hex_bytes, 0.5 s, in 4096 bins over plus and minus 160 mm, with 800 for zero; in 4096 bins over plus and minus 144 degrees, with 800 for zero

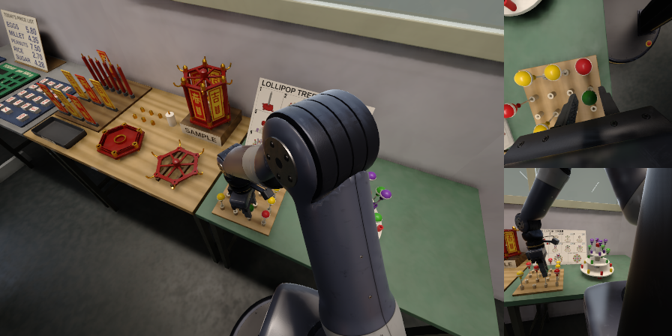R -4 661 346, 17 98 -5, -29 0 -96, 41. Base. Camera 757, 0 80 61, 100 0 0

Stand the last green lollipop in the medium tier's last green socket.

7F580081C800800800D41800800800
